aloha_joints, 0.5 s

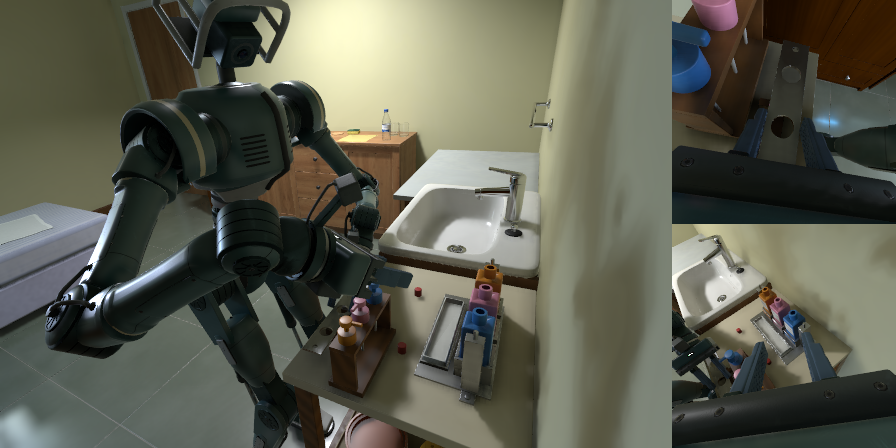R joints 26 51 -5 105 -84 75 -38, 499 -258 285, 42 73 -53, 87 -50 0, 43. L joints 29 23 -65 109 -126 57 -26, 324 -88 55, 1 -72 -70, -100 -1 0, 41. Torso joints 446. Base. Camera 642 -641 546, -45 79 -42, 88 46 -8
[0.500, 0.400, -1.129, 1.895, -2.191, 0.991, -0.457, 0.38, 0.448, 0.898, -0.085, 1.825, -1.471, 1.301, -0.667, 0.39, 0.446, 0.000, 0.000, 0.000]

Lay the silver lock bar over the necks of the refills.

[0.632, 0.402, -1.012, 2.123, -2.107, 1.234, -0.258, 0.29, 0.453, 0.898, -0.087, 1.824, -1.470, 1.302, -0.665, 0.39, 0.445, 0.000, 0.000, 0.000]
